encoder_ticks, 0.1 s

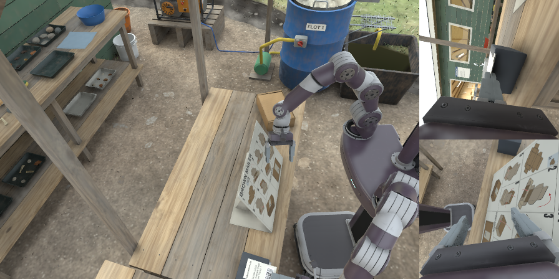R joints -4 16 20 103 45 45 55, 438 -49 225, 4 50 -86, 99 7 9, 94. L joints 50 64 34 74 -69 -84 98, 510 397 78, 94 -33 -5, -5 1 -100, 0. Torso joints 776. Base. Camera 660 718 1288, 6 -65 -76, -100 0 -8
2003,2229,2275,3225,2560,2562,2674,94,2612,2773,2434,2893,1261,1090,3161,0,776,0,0,2048

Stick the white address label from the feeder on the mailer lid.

2003,2228,2275,3225,2560,2562,2673,94,2612,2768,2436,2898,1261,1089,3161,0,776,0,0,2048
